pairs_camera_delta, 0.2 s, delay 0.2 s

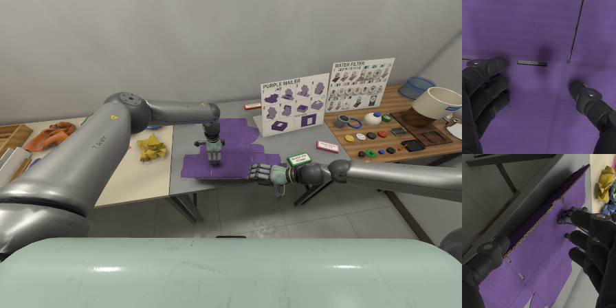R 112 107 680, -74 17 66, -61 -59 -53, 65, tips 0 -42 145, 23 41 147, 0 41 147, -23 41 147. L -83 10 854, 1 57 82, -2 -82 57, 66, tips 0 42 145, 23 -41 147, 0 -41 147, -23 -41 147. Base. Head 0 56. Camera 1552, 0 -56 -83

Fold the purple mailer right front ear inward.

R: position x=+36 y=+12 z=+27 rotation rx=-0.6 ry=-5.8 rz=-9.7 grip=+1 thumb thumb_x=+0 thumb_y=-1 thumb_z=+0 index index_x=+0 index_y=+0 index_z=+0 middle middle_x=+0 middle_y=+0 middle_z=+0 ring ring_x=+0 ring_y=+0 ring_z=+0 | L: position x=-1 y=+10 z=+12 rotation rx=+0.0 ry=+0.6 rz=+0.4 grip=+3 thumb thumb_x=+0 thumb_y=+5 thumb_z=+1 index index_x=+0 index_y=+3 index_z=+1 middle middle_x=+0 middle_y=+1 middle_z=+1 ring ring_x=+0 ring_y=-1 ring_z=+0 | base forward=+0 left=+0 turn_left=+0.0
